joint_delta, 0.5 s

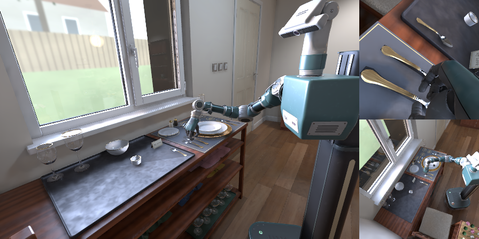R joints 29 47 -17 91 71 -87 -42, 525 -294 777, -9 -14 -99, 54 83 -17, 8, tips 18 31 107, 18 64 108, 6 43 73, -10 41 64, -22 40 57. Torso joints 604. Base. Camera 409 714 1245, 19 -93 -31, -98 -18 -7

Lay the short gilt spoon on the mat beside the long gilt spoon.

R531511506520516462526499t500500500i500500500m500500501r500499502l501499503 B500500500
